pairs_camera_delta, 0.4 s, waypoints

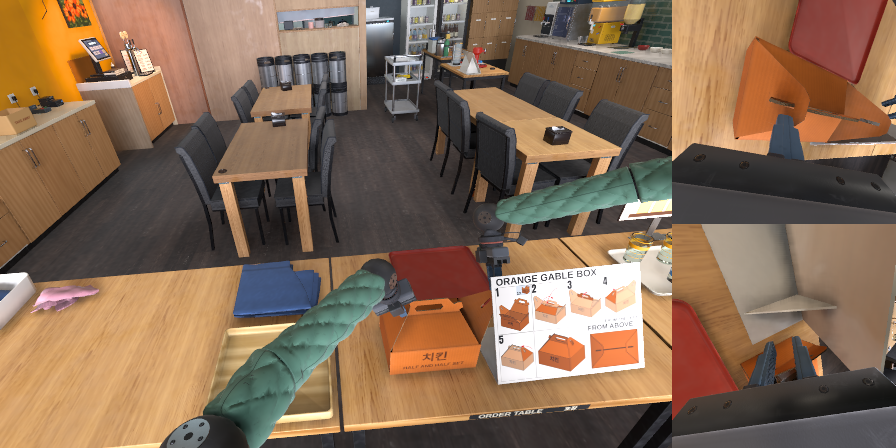R 474 188 1034, 9 100 -4, 1 -4 -100, 24. L 183 243 964, 41 57 71, 89 -43 -17, 0. Base. Camera 930, -6 -83 -55

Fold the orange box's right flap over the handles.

R: position x=-21 y=+11 z=-6 rotation rx=+1.0 ry=-0.2 rz=+0.3 | L: position x=+0 y=-1 z=+0 | base forward=+0 left=+0 turn_left=+0.0
